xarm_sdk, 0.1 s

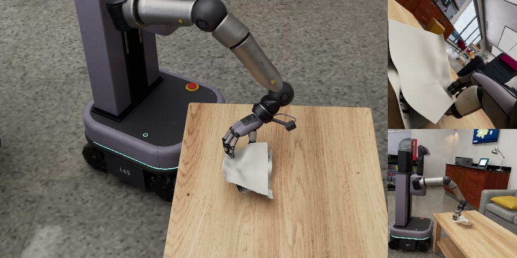R 483 -254 448, -6 -31 -95, -58 -76 29, 29, tips 14 18 104, 17 59 106, 4 60 105, -11 60 102. Camera 1109 -1379 1699, -42 61 -67, 85 53 -5
arm.set_servo_cartesian([483.0, -253.9, 448.3, 163.2, -7.8, -34.8])
arm.set_gripper_position(306)
arm.move_thumb(13.7, 18.2, 104.4)
arm.move_index(17.4, 59.4, 105.5)
arm.move_middle(3.7, 60.1, 105.0)
arm.move_ring(-10.8, 60.3, 102.1)

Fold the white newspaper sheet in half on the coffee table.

arm.set_servo_cartesian([484.9, -253.2, 447.3, 155.8, -9.6, -30.7])
arm.set_gripper_position(397)
arm.move_thumb(12.8, 10.3, 104.7)
arm.move_index(17.4, 59.6, 105.5)
arm.move_middle(3.6, 62.1, 105.3)
arm.move_ring(-10.9, 60.9, 102.1)
